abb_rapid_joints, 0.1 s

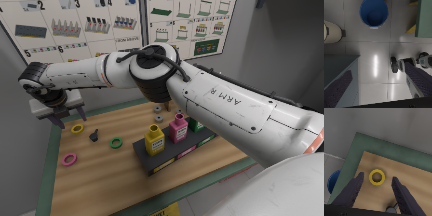R joints 95 -10 -113 40 -87 64 54, 663 37 80, 38 0 -93, -1 -100 0, 68. L joints 126 102 -122 143 -92 97 -137, 250 360 98, 0 0 -100, 0 -100 0, 128. Torso joints 390. Base. Head -32 42. Camera 141 -44 506, 63 -40 -67, -53 -85 0
T_ROB_R: MoveAbsJ [94.7,-10.3,-112.8,40.3,-86.9,64.5,53.9], vmax, fine, tool0;
T_ROB_R: g_MoveTo 67.7;
T_ROB_L: MoveAbsJ [125.9,101.7,-122.2,142.9,-91.7,97.4,-136.9], vmax, fine, tool0;
T_ROB_L: g_MoveTo 128.0;
Set_torso [390.3];
Set_base [0.0,0.0,0.0];
Set_head [-32.0,41.8];

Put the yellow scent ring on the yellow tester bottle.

T_ROB_R: MoveAbsJ [93.7,-10.8,-114.0,40.3,-88.7,62.4,55.6], vmax, fine, tool0;
T_ROB_L: MoveAbsJ [125.9,101.8,-122.1,142.9,-91.6,97.4,-137.0], vmax, fine, tool0;
Set_base [-0.2,0.0,0.0];
